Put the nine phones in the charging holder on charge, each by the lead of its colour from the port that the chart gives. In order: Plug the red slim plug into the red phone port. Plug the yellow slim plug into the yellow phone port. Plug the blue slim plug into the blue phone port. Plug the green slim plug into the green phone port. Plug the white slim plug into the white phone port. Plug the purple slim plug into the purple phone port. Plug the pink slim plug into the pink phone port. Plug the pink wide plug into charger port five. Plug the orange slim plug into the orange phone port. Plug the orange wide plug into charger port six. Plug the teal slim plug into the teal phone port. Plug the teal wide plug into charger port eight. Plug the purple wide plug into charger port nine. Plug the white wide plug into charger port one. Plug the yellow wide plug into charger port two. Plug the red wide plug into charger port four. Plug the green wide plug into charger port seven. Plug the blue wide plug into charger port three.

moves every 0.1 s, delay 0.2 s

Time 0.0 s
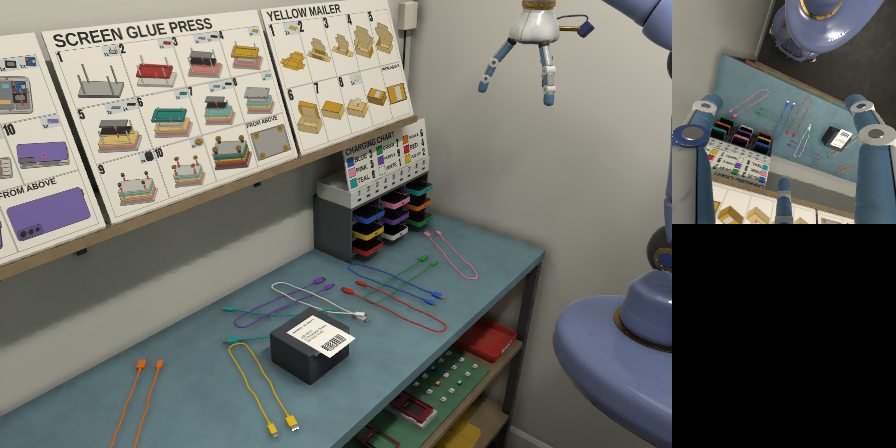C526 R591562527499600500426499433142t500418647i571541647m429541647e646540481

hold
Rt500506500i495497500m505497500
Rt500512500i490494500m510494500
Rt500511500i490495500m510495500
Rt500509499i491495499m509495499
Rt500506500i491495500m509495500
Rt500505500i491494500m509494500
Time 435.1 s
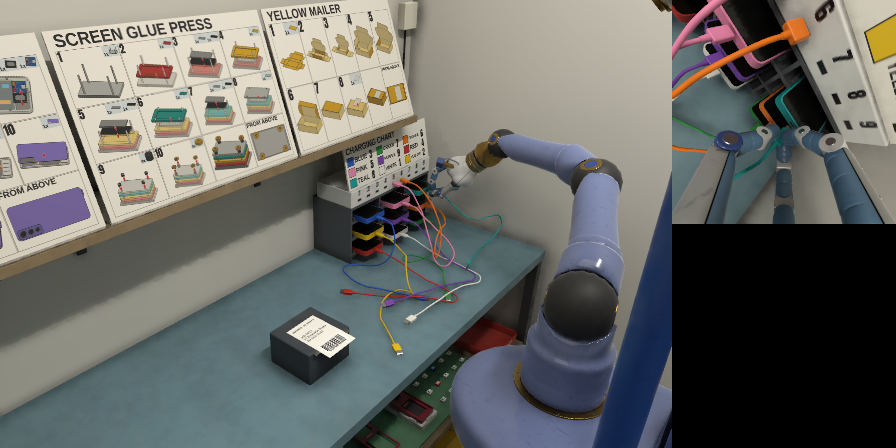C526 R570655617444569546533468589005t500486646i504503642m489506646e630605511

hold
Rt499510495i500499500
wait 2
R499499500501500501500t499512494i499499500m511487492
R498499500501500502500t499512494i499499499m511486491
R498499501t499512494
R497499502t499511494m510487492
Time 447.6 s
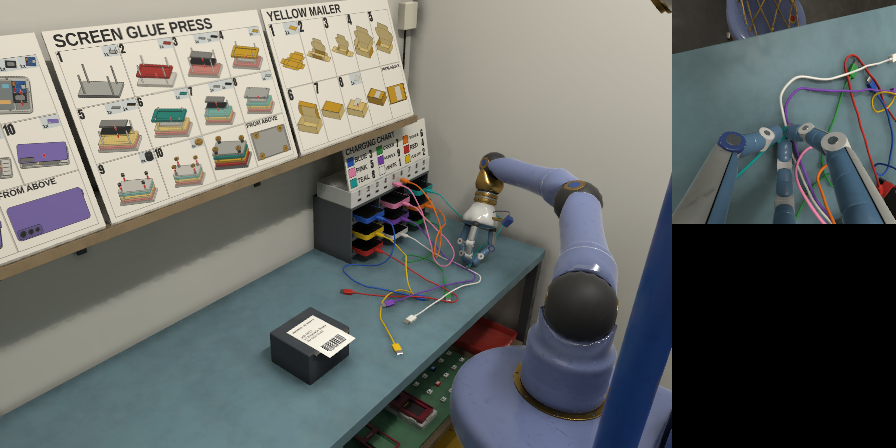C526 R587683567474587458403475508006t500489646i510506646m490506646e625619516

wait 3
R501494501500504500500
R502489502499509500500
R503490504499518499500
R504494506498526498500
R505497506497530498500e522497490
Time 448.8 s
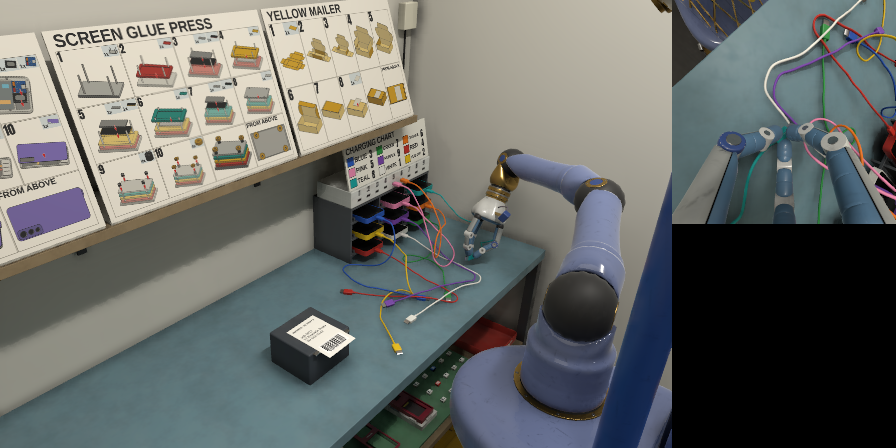C526 R589679571457586472422480559006t500489646i510506646m490506646e637615509

R506500508493530500500e515499491
R507501508491529500500
R507501507489528501500
R507501508489528503500
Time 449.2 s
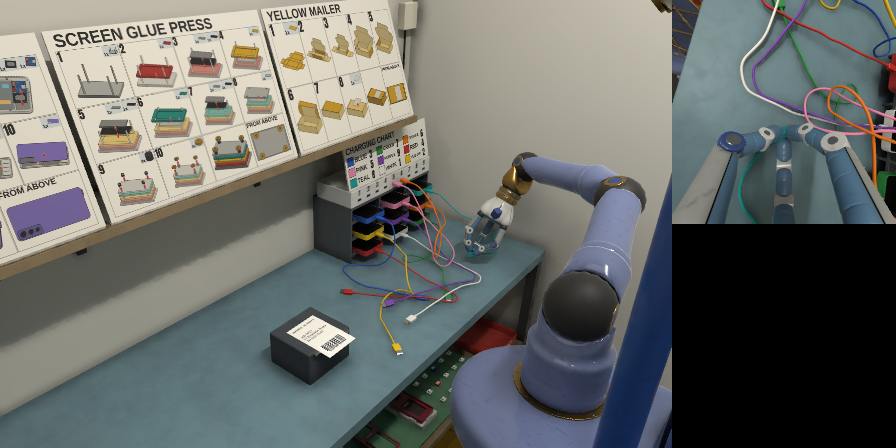C526 R591679574448584485457490590007t500489646i510506646m490506646e643613505

R508501508490528504500
R509503507491529505500t500507497i494497497m508493495
R508503507492528505500e517500487
R507505506493525505500e516502487
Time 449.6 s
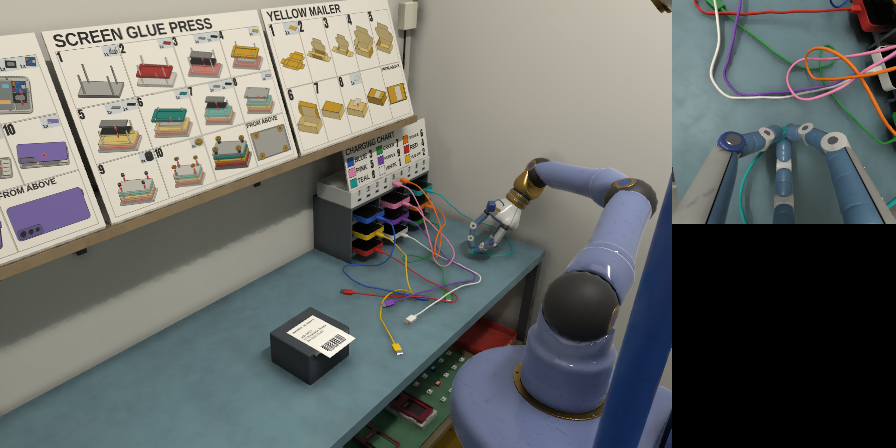C526 R594680578440580495499505600007t500489646i510506646m490506646e648613502

R506506505495521504500e514500487
R505505503497517503500
R504503502499512502500
R502502501500506501500
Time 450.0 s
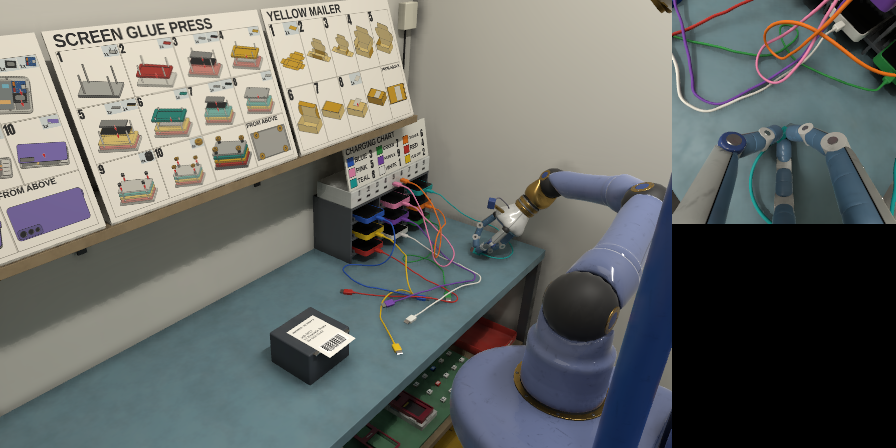C526 R597682581436576510533516593006t500489646i510506646m490506646e653613497

hold
hold
hold
hold
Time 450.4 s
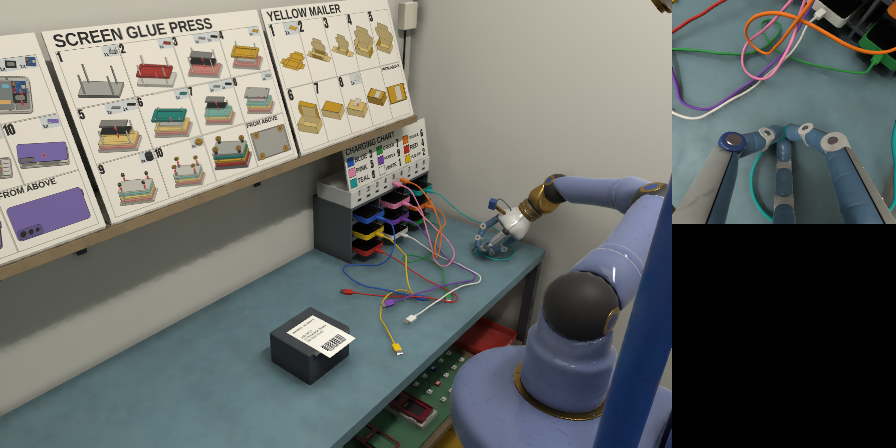C526 R598683582436575515541517590006t500489646i510506646m490506646e655612496

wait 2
R501501502t500505498i497498499m505494496
R502503503t500503498i499499499m503496497
R502502502t500501499i500500499m501499499
R501499501t500499500i501500500m500500501
R500497500t500499500i501501500m499500500
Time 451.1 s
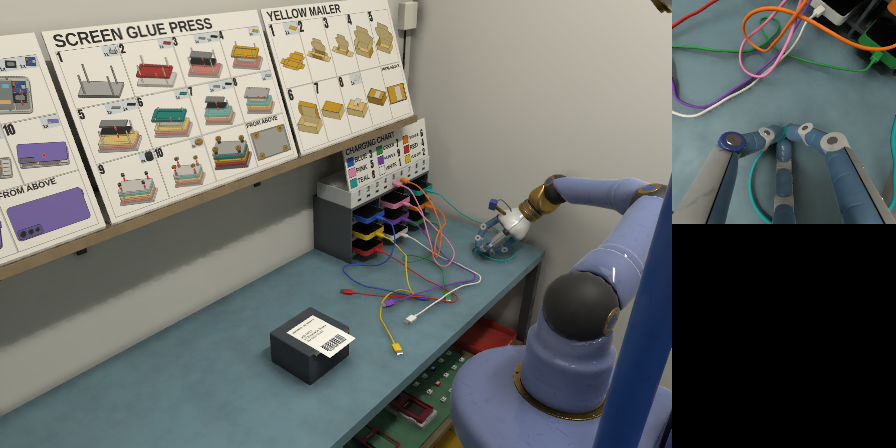C526 R599683583435575515540517590008t500489646i510506646m489506646e654613496

R500494500500499499500t500498500i502501500m499500500
R500488499500495493500t500498500i503502500m498501499
R499483499501489486500t500494500i505503501m495503500
R498486498501482480500t500494500i506503501m494503500
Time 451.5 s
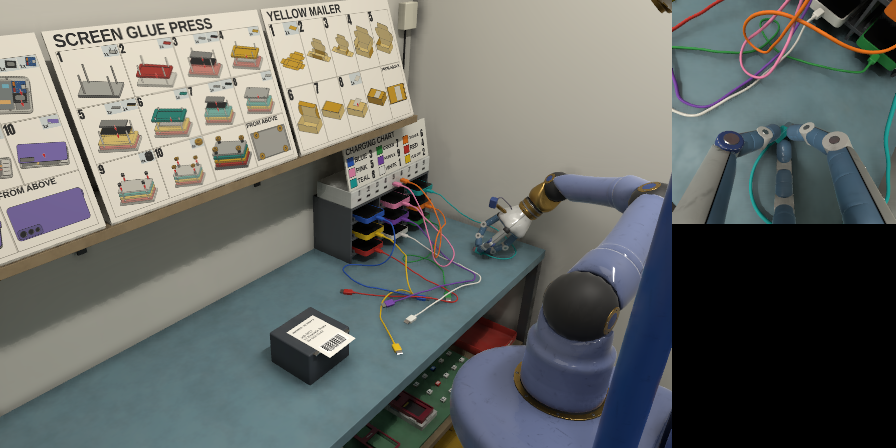C526 R599680583438578513538515591012t500486646i512507646m488507646e652610497

R497491498501478477500t500495500
R496494498501477476500
R495496496502478476500e468483513
R496497496504480478500
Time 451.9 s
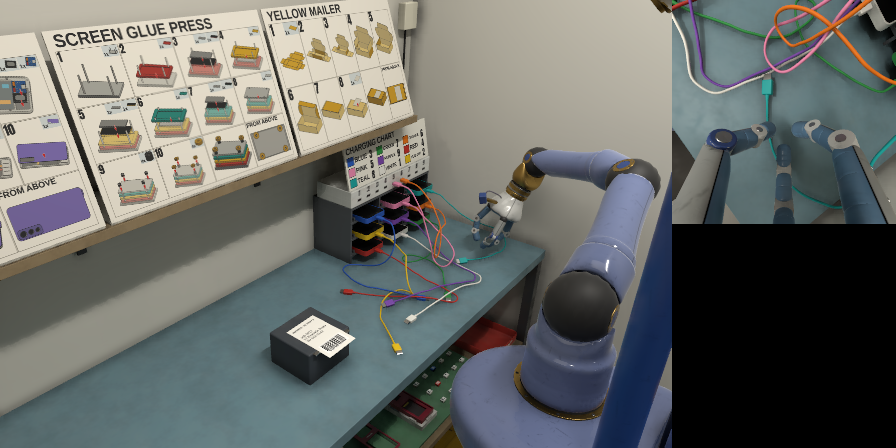C526 R598676581464593499512505599024t500480646i517510647m482510646e639600504

R497497497505483480500
R497498497504487484500
R498499497503491489500
R500500498501495494500
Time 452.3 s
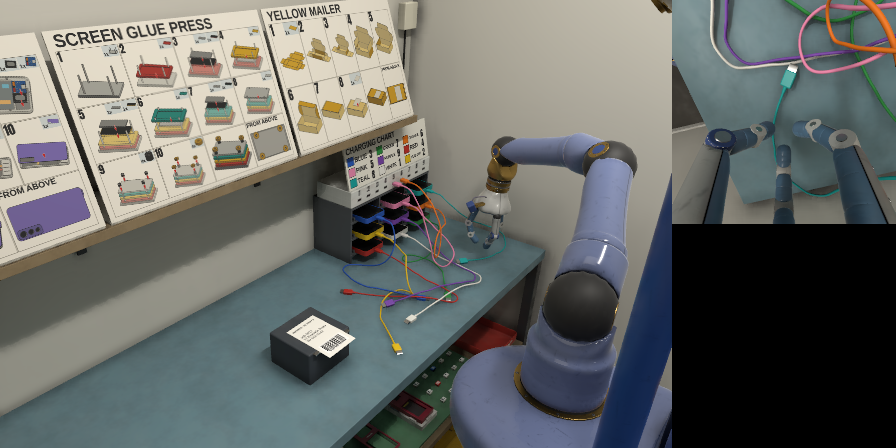C526 R598676580493600500486499599025t500480646i518510647m482510646e630593506

hold
R499500500
hold
hold
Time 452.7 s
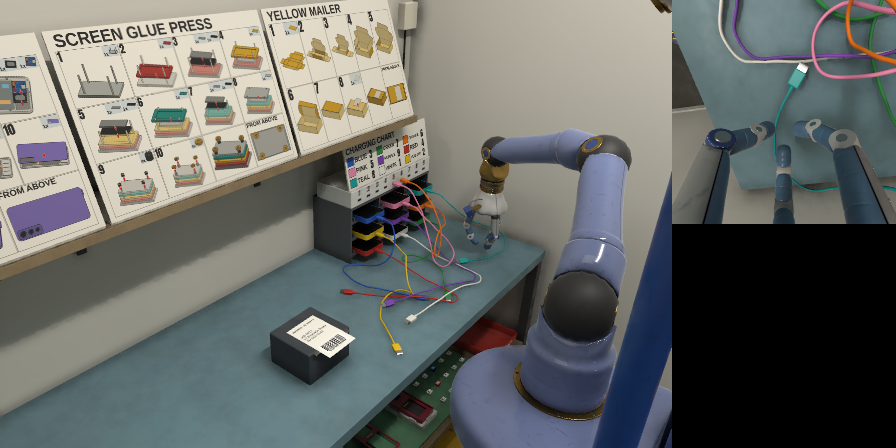C526 R598676579498600500482499598025t500480646i518510647m482510646e628591506

hold
hold
hold
hold
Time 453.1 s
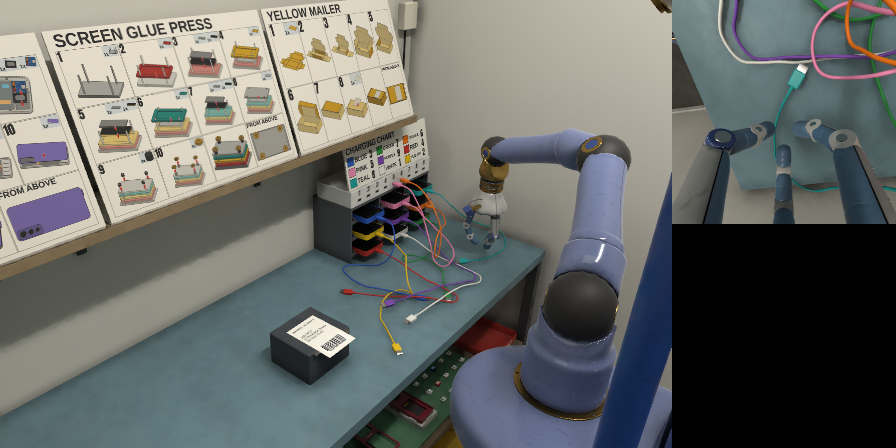C526 R598676579498600500482499598025t500480646i518510647m482510646e628591506

hold
hold
hold
hold
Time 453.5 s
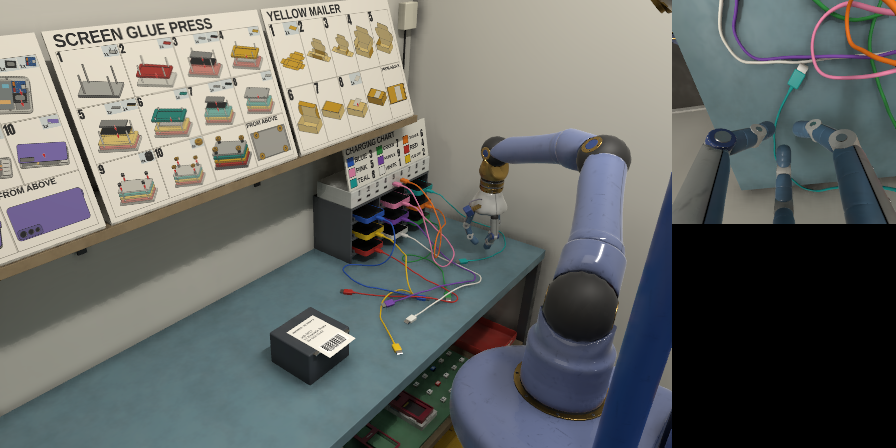C526 R598676579498600500482499598025t500480646i518510647m482510646e628591506

hold
hold
hold
hold
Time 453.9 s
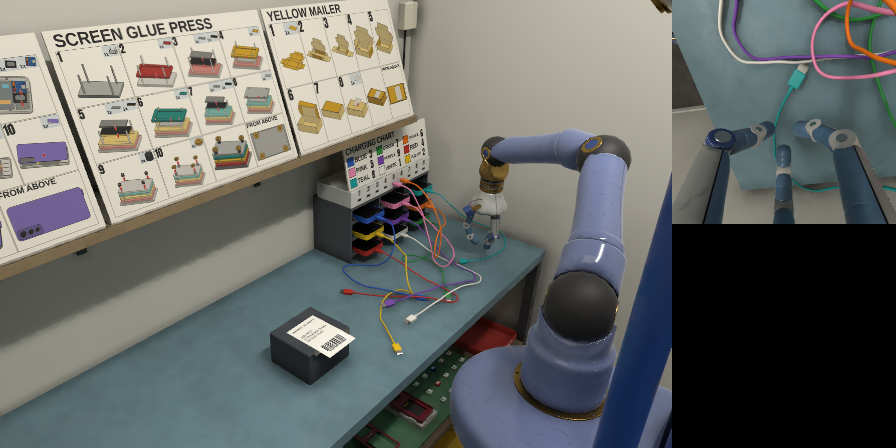C526 R598676579498600500482499598025t500480646i518510647m482510646e628591506

hold
hold
hold
hold
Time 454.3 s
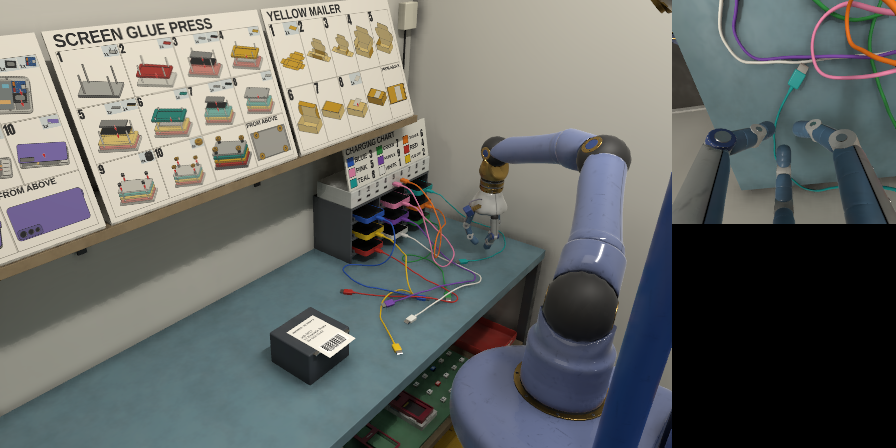C526 R598676579498600500482499598025t500480646i518510647m482510646e628591506

hold
hold
hold
hold
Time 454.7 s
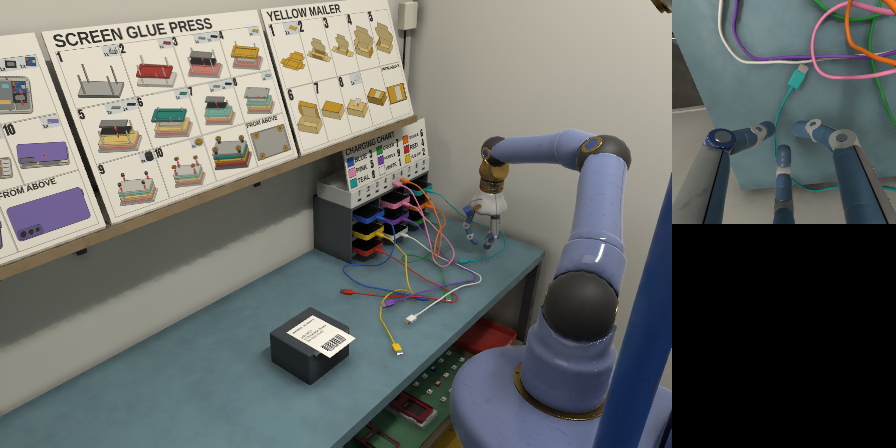C526 R598676579498600500482499598025t500480646i518510647m482510646e628591506

R497501499501494502500
R493502497501487504500
R489503494501480505500
R487504494501475507500e512509499
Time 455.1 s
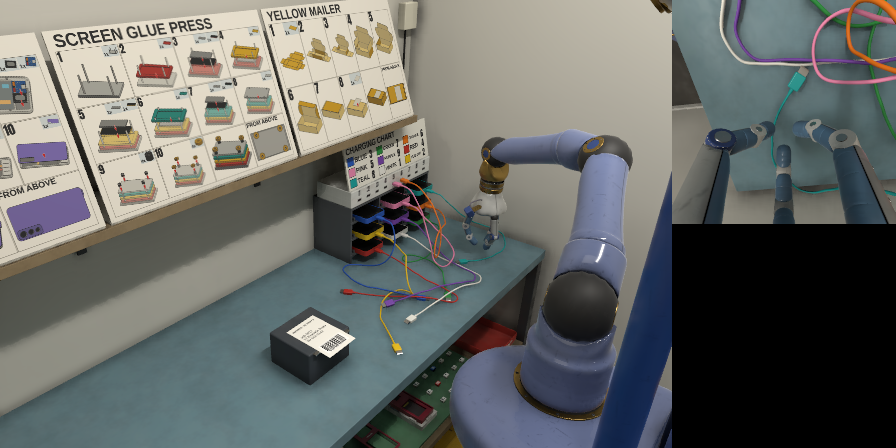C526 R596676579495600501473498596025t500480646i518510647m482510646e629592505

R487503494500476507500e512513501
R489503495499479506500
R492502496499484505500
R494501498499489504500
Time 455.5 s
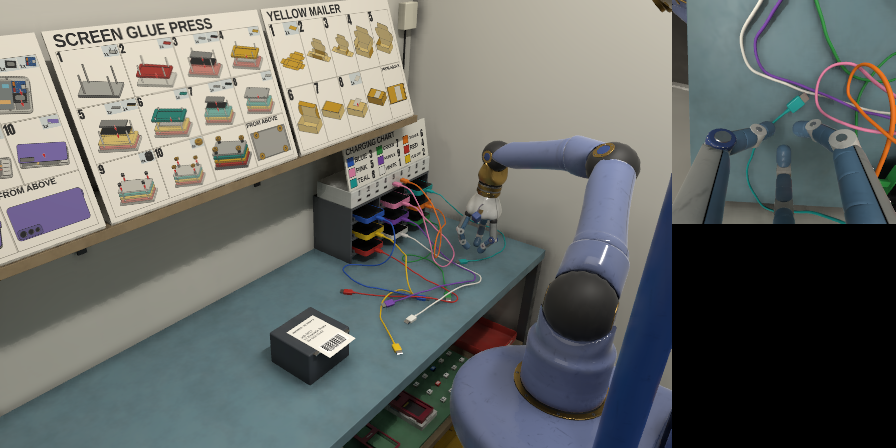C526 R590678576485599498439493579025t500480646i518510647m482510646e633596505

R497501499500494502500
hold
hold
hold
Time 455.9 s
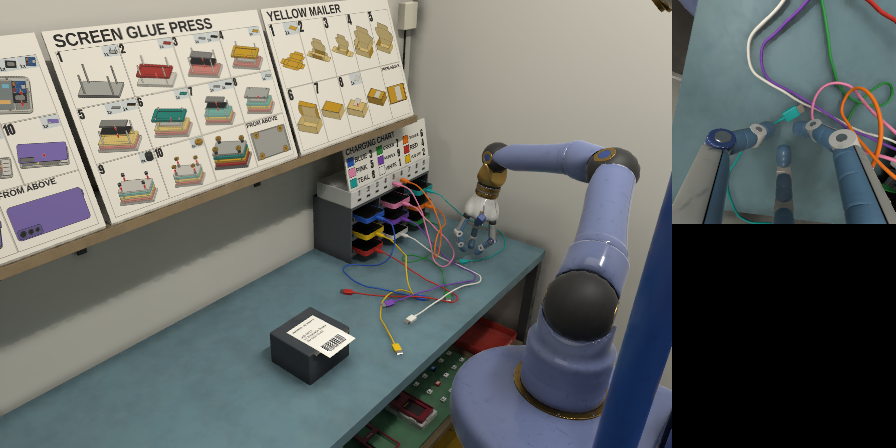C526 R588678575483598497433491574025t500480646i518510647m482510646e634598506

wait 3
Re495494500
Re486483499
R500500499499500500500e479476498
Re475476498
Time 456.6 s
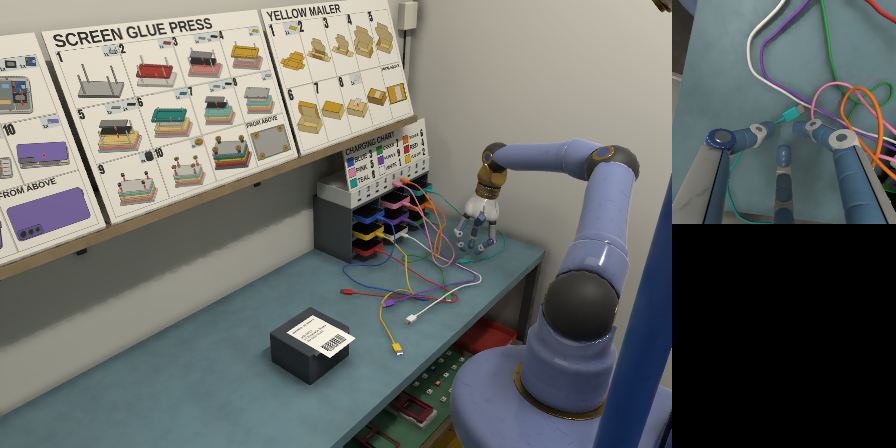C526 R588678575483598497433491574025t500480646i518510647m482510646e631594506

Re474478498
Re474481498
Re474484498
Re473487499
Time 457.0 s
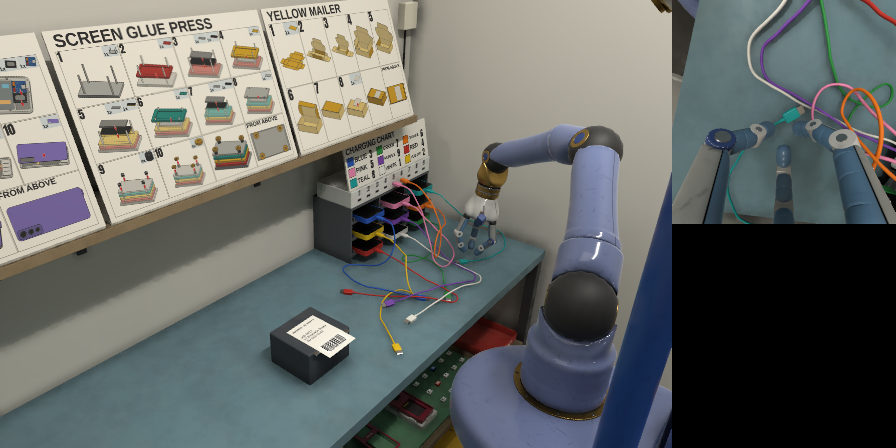C526 R588678575483598496433491574025t500480646i518510647m482510646e620585505

Re473489499
R500500500500501500500e473491499
Re472493499
R499500499500500500500e473495500
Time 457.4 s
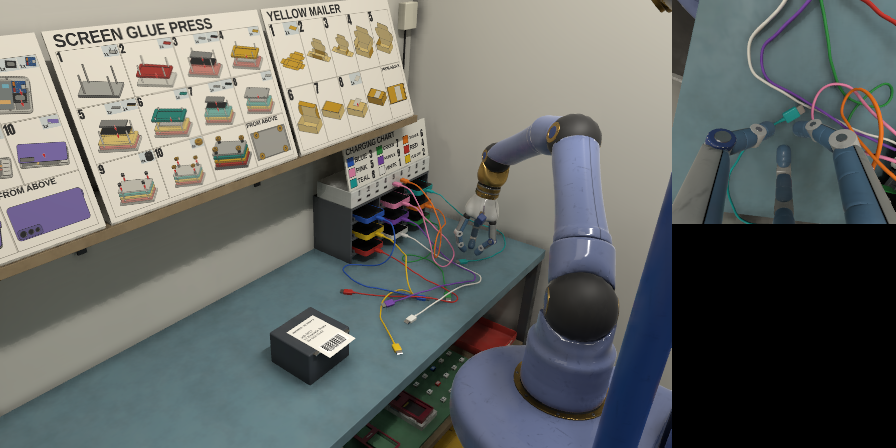C526 R589678575483598496434491574025t500480646i518510647m482510646e608580505

R500499500e483497500
Re494500500
hold
hold
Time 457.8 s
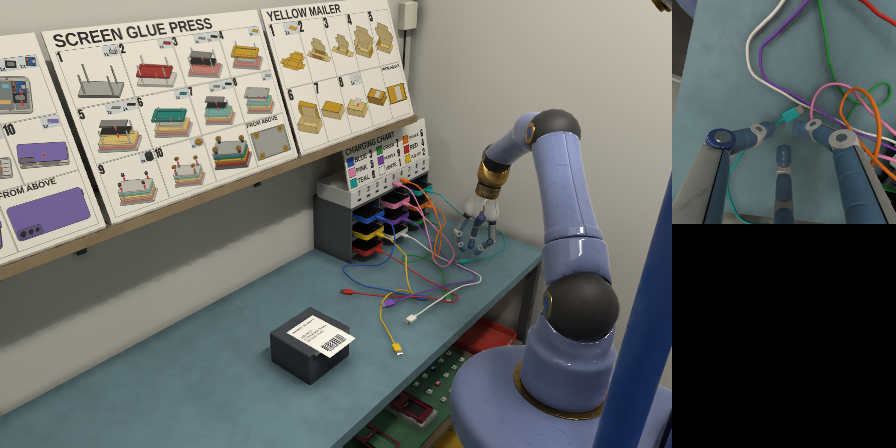C526 R589678576483598496433491574025t500480646i518510647m482510646e601578505

hold
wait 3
R495504497501501495500
R490508494502502489500
R488509494503502489500
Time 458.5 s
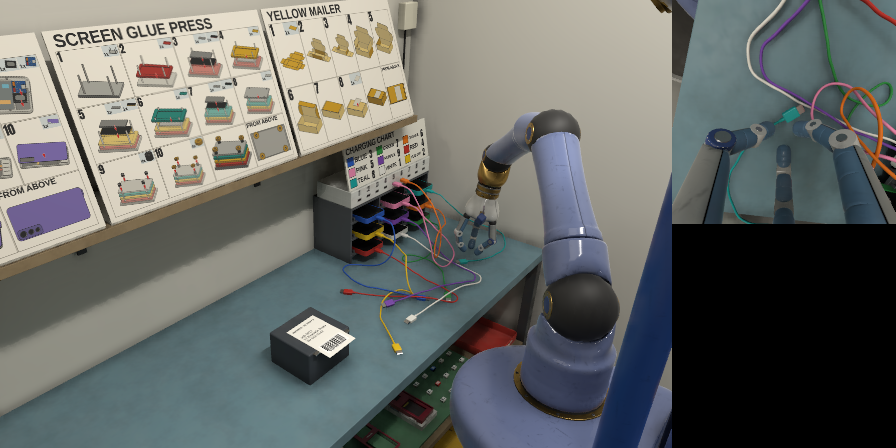C526 R588679575486599497434493574025t500480646i518510647m482510646e599578505

R491509496502502492500
R494508497501501496500
R496506499
R499504500
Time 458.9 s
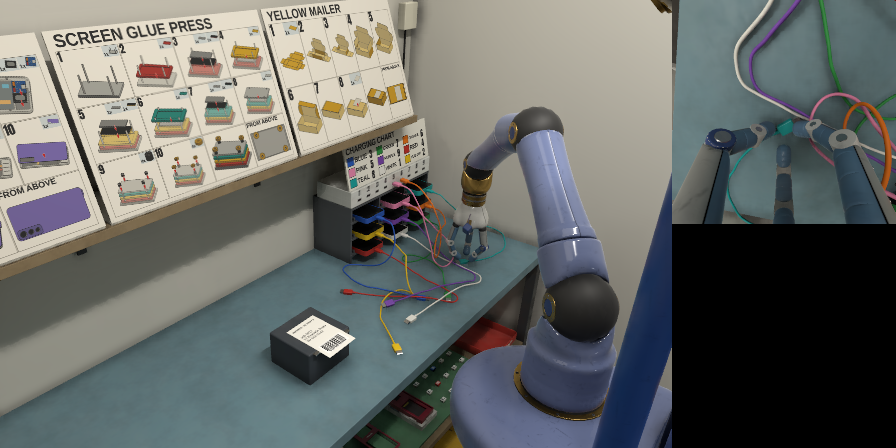C526 R584683573498600500435499576025t500480646i518510647m482510646e591577504

R500504500
R500504500
R500504500
Ri500501500
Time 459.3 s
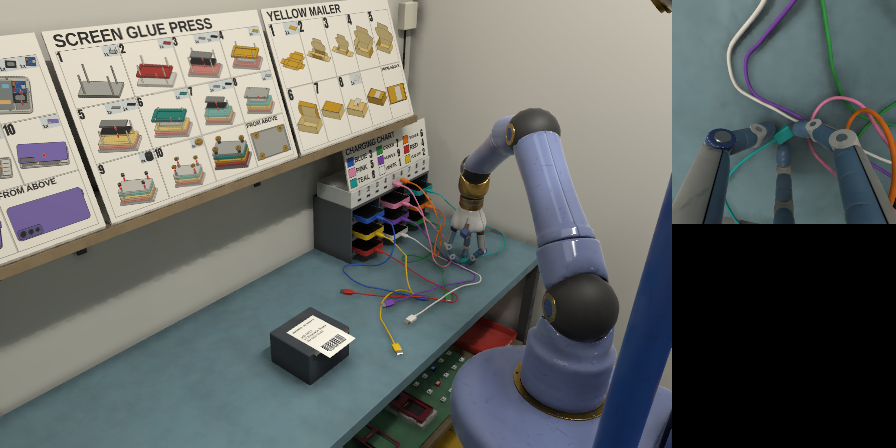C526 R584685573498600500435499576025t500480646i518510646m482510646e591578504

hold
Ri501501501
hold
hold
R500502500i501502501
R500503500
hold
Ri502502502
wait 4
Ri503503502
hold
hold
Rt500504500i502502501m504498500
Ri501501501
R500503499t500504500m504498500
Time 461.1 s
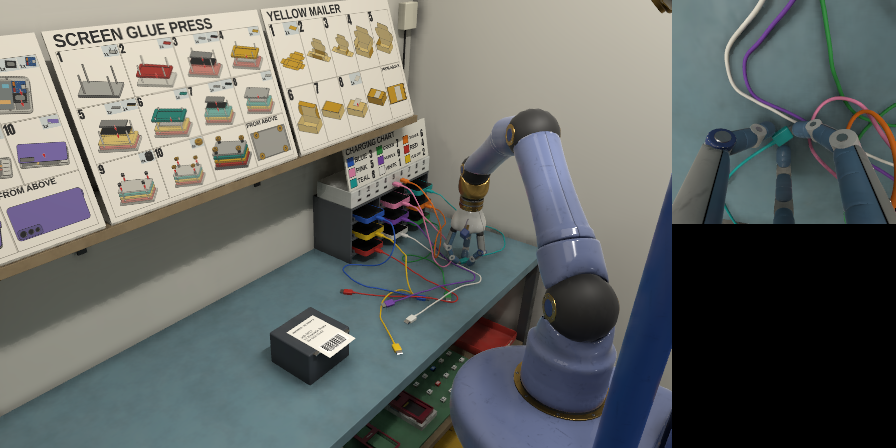C526 R584685573498600500435499576024t500480646i517510646m482510646e591578504

Rt500499500m504498500
Rt500501499i499500500m501499499
Rm501499499
Rt500502500
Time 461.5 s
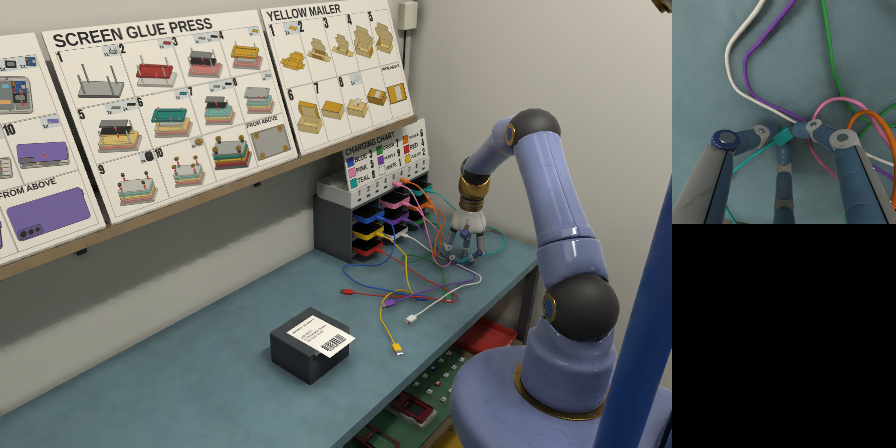C526 R584685573498600500435499576021t500482647i517510646m485509647e591578504

hold
hold
R503501500498503508500t500503499i497498499m505497498
R505500501497507515500t500504499i496497499m506497498
R508500501499518514500
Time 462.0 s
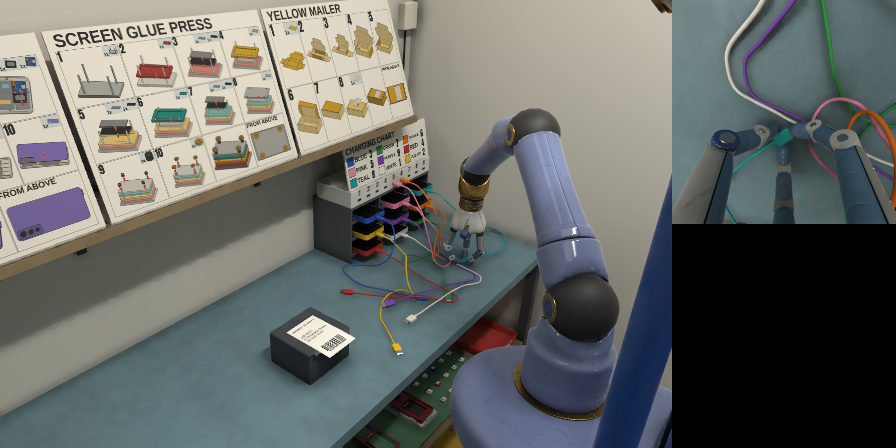C526 R583685573496600500435498576020t500483646i516510646m485509646e594578505

R508500500500528508500t500503499i497498499
R507500499500527504500
R506500500500522502500
R504501500500513500500
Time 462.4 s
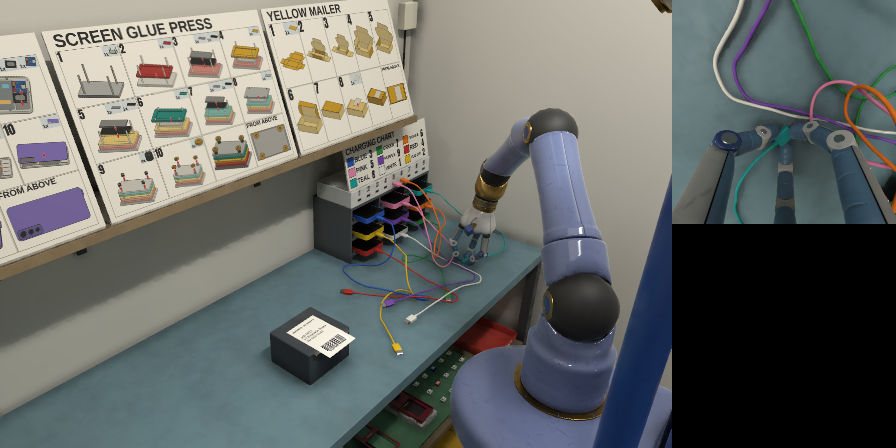C526 R586685573480598503462490592015t500485646i513508645m487510646e600576503

hold
hold
R501501500501500505500i501500500
R502501499503500511500t500501499i501501500m502496498
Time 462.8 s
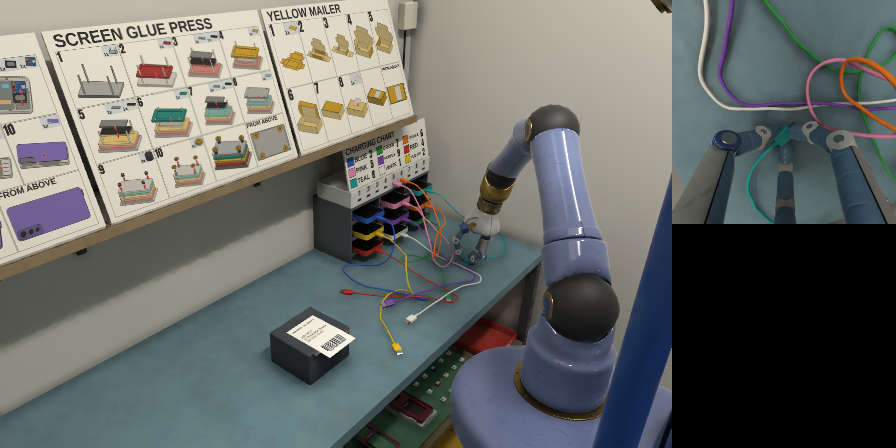C526 R588685573480598506478490597015t500485646i513508645m487510646e599576503

R503501499505499518500i502501501m501496499
R503502499507499522500t500499500
R504503499507499524500m500497499
R503503499507499525500
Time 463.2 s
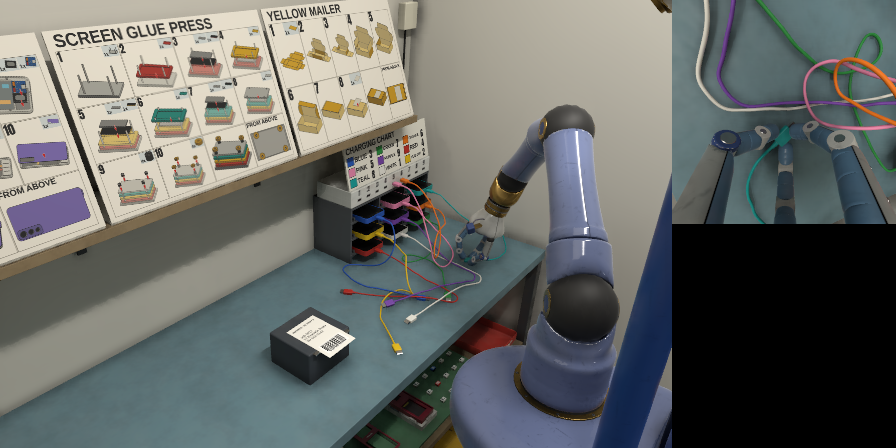C526 R588685573462592511481480596016t500485645i514508645m487510646e613576501

R503504499507500525500i501501500
R503504499507500525500
R502503500507499523500t500498502m501497500
R502503500506500519500
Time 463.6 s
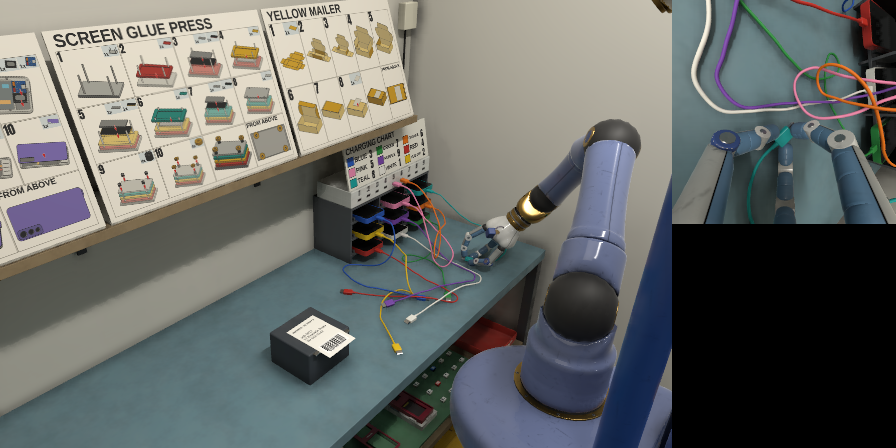C526 R589685572432571520491465593017t500486645i515509645m486511646e635587499

R501503500505500514500t500498501
R501503500504500510500
R500502501502500506500
Rm500497499
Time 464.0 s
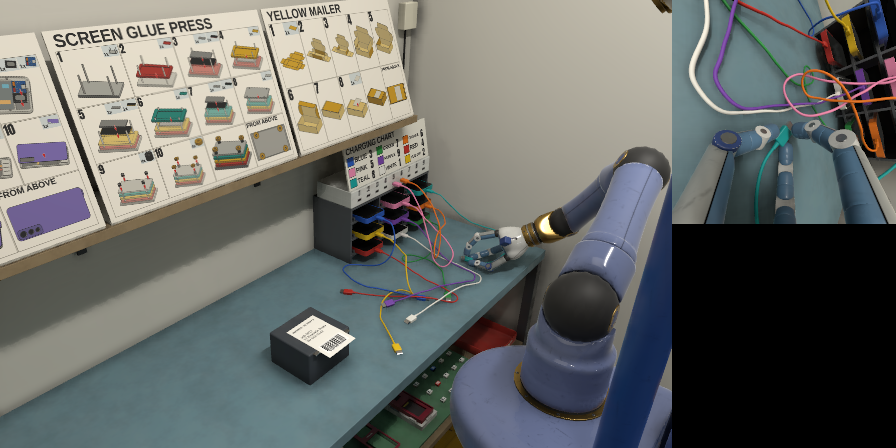C526 R590685572417550524500457590018t500485646i516509645m486510647e646597498

hold
Ri501500501
Rt500501500i499499500m500496499
Rt500504498i495497497m504494497
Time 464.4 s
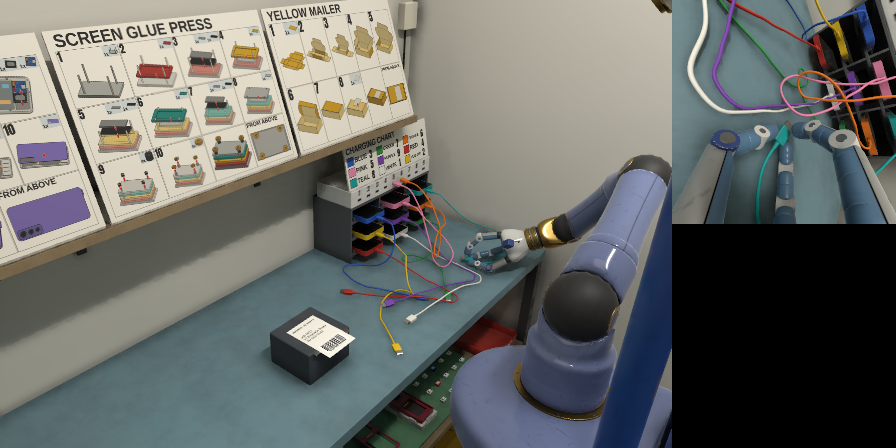C526 R590685573415547525502456590018t500484646i516509645m487510646e646599498

R499501500t500507497i491495495m508491495
R499498500t500507497
R500494500
R500488500t500504499i501501502m503494498
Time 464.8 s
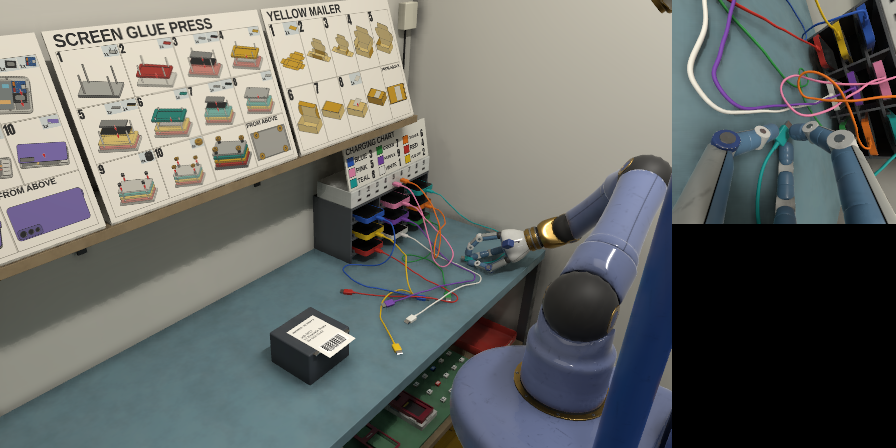C526 R589685573415547525502456590011t500485645i509505642m489510645e646598498

R500486500t500502499i505503503m500495499
R500491499
R500497500
hold
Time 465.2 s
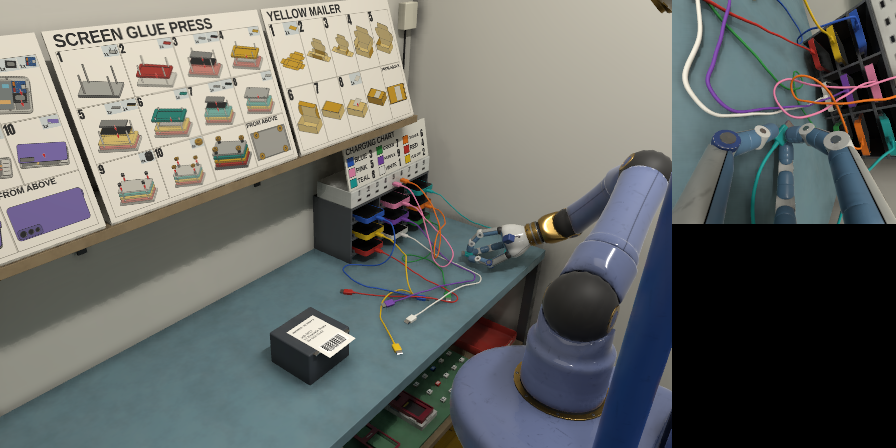C526 R590680573415547525502456590014t500484646i511506644m488509646e646595496

hold
hold
hold
hold
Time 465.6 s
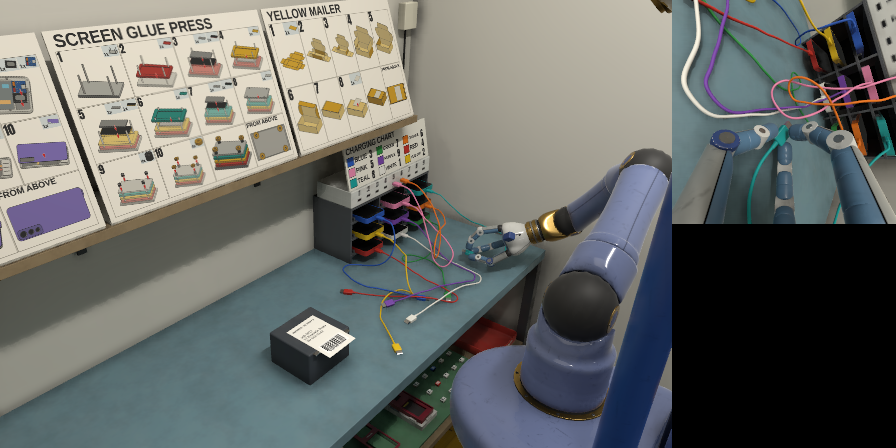C526 R590680573415547525502456590015t500484646i513507644m487509646e646595497

R502491502500503498500
R503480505499507496500
R504470510497510495500
R504463515496511494500
R500462519496511494500
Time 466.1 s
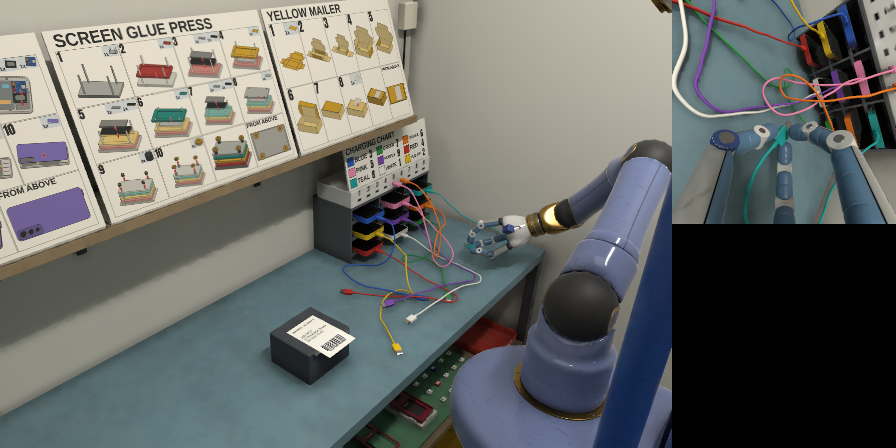C526 R591672575420552531508458590015t500484646i513507644m487509646e643586493

R496463523497510494500
R493465527497509495500
R490467528497508496500
R488470529497508497500
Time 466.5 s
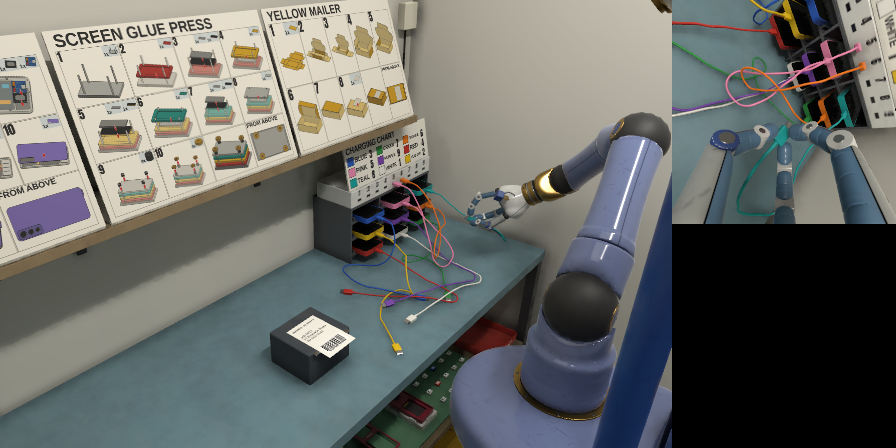C526 R590656586430560540519462591015t500484646i513507644m487509646e632574491

R485472530497508496500t500504499m503496499
R479478532497509496500t500505498i498499499m504496498
R474484533497510496500t500506498i497498499m506495497
R472490532497510496500t500506497i496498498m507494496
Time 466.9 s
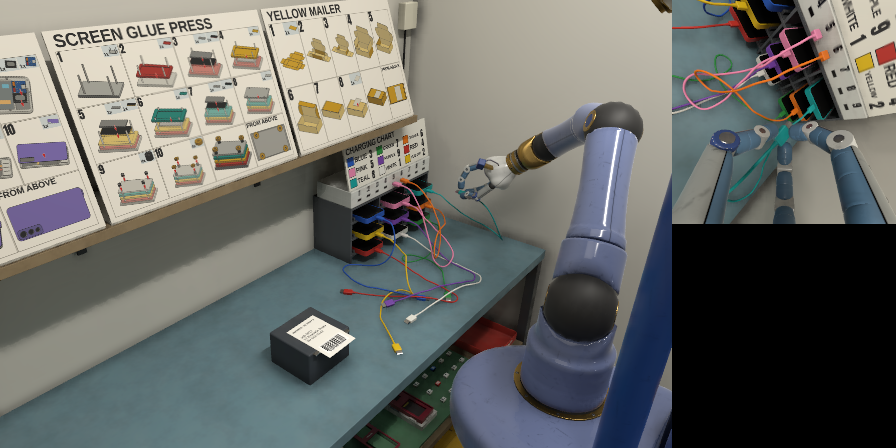C526 R584644599439566544528466590015t500484646i513507644m487509646e620572496

R471494531497509496500t500506497i497498498m508493495
R472498528498507497500t500507497i497498498m508492495
R476501523499505498500
R483503517
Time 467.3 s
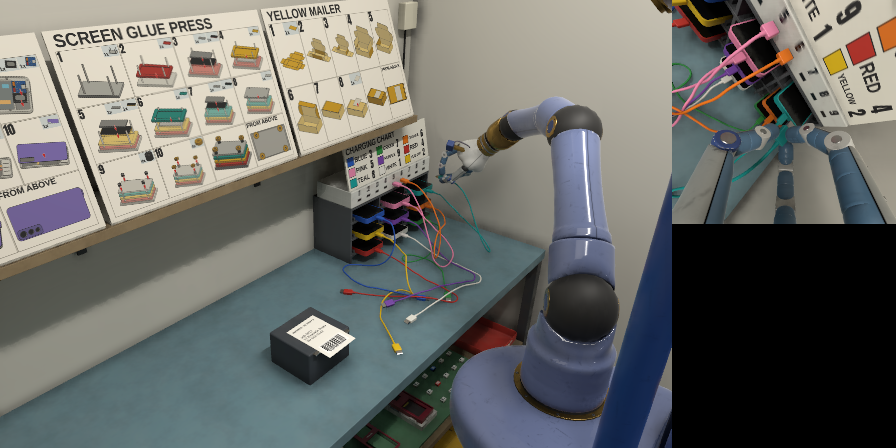C526 R571641613448571547537469588011t500485646i509505642m488510646e606577504

R488504511m506491496
R494502506t500506498i501501501m504492497
R498500502t500503499i504503503m501494499
Rt500502499i505503503m500494499
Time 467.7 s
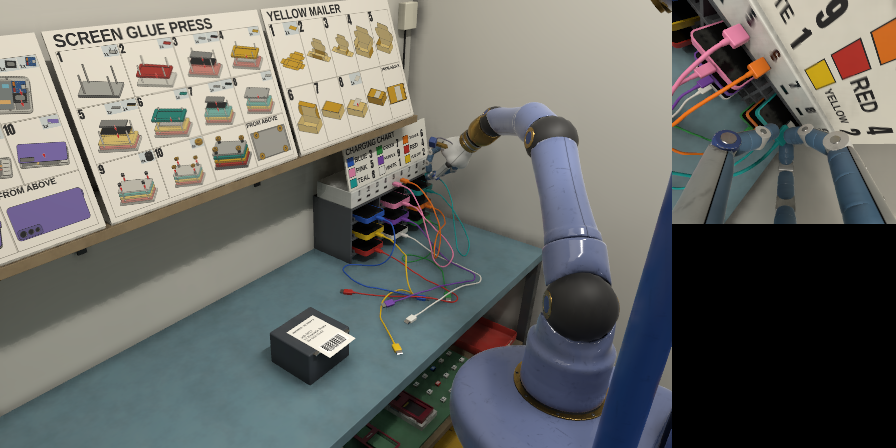C526 R566642619450572548538469587010t500485646i508504642m488510646e601583508

hold
Rm502496498
hold
hold
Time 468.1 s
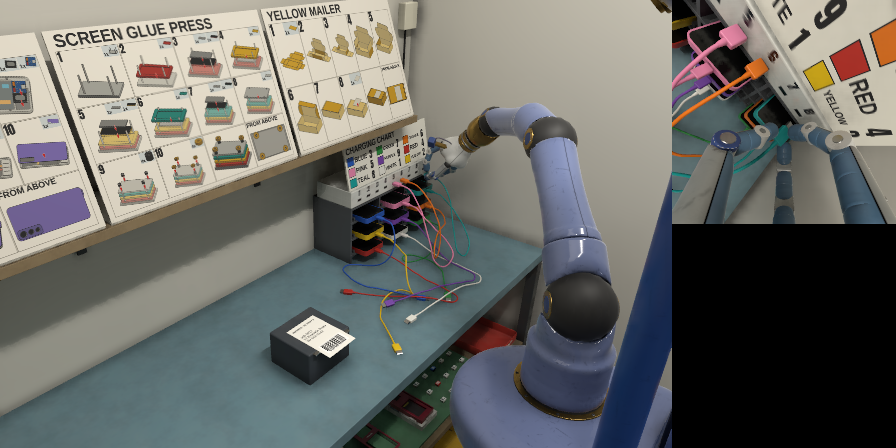C526 R566642619450572548538468587015t500484646i512507644m486508646e601583508

hold
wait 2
R496499504494498496500
R492499508489497491500
R492501507492498493500t500504498m504497498
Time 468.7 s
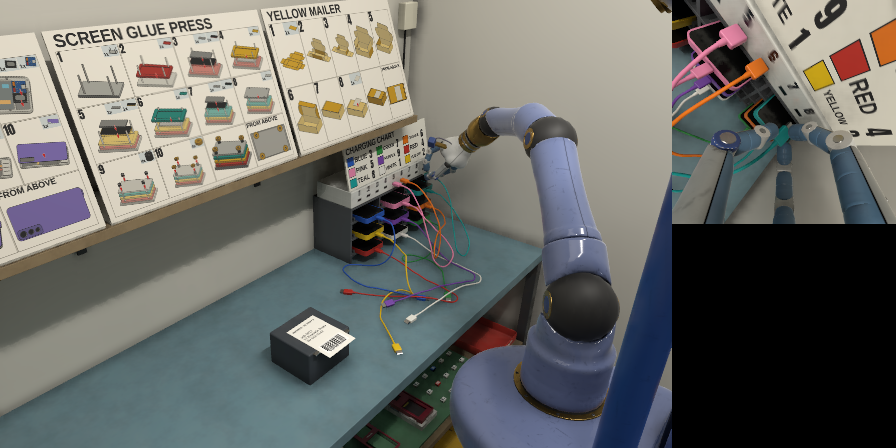C526 R566642619450572547538469587015t500484646i512507644m486509646e600586510

R494501503t500505498i499499499m505496498
Rt500504498m504497498
R499500501t500503499i501500500m503496498
hold
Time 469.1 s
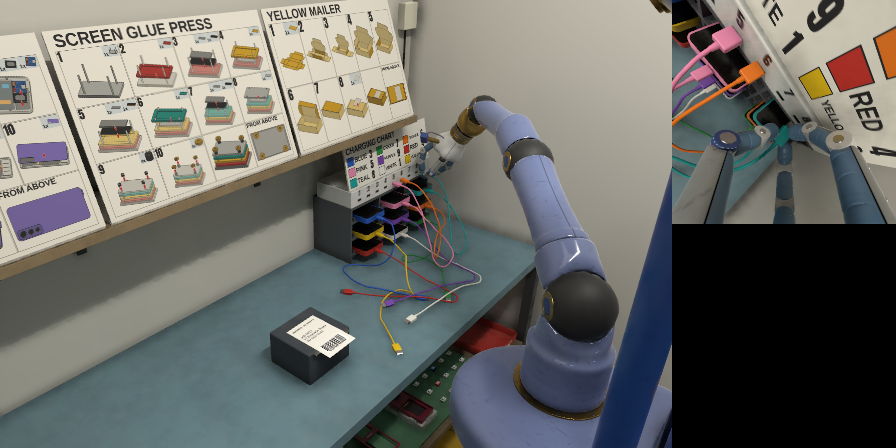C526 R563642621454580539533475591015t500485646i512507644m487509646e595597515

hold
R500499500
hold
hold
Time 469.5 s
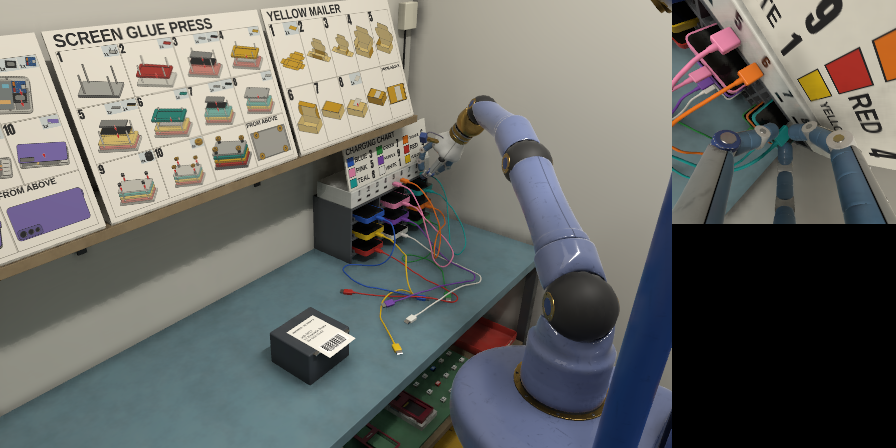C526 R563642621454580539533475591015t500484646i513507644m487509646e595597515

R498500502t500504498i499500500m503496498
R496499503500501501500i498499500m504495498
R496500503t500505498
R498500502m505495498
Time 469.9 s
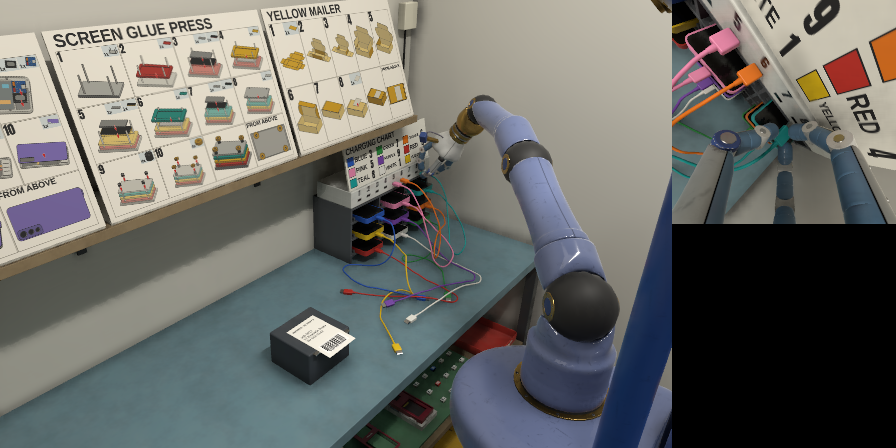C526 R562642621454580539533475591015t500485646i513507644m487509646e594599516

R498501502501500501500t500506497i499499499m507494496
R498502502503501504500t500507497i498499499m508493496
R498502501507501508500t500509496i497499499m509492495
R498502500510500509500t500510495i497499498m511492494
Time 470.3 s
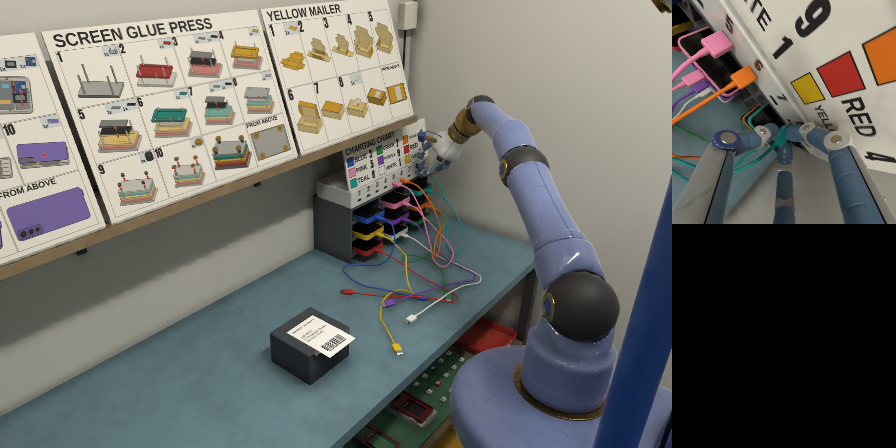C526 R561642622453579540535475590012t500485646i510505643m487509646e595597515

R497500500507500506500t500511495i495497497m512492493
R497500501i495497497m513492493
Rt500511495
hold
